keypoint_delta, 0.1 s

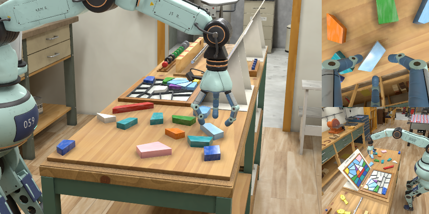R 157 465 1359, 0 100 0, 92 0 39, 66, tips 0 -41 143, 36 21 143, -35 21 144. Base. Camera 519, 0 30 95, 100 0 0

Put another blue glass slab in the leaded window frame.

R500504500496499499504499502t500500500i500500500m500500500
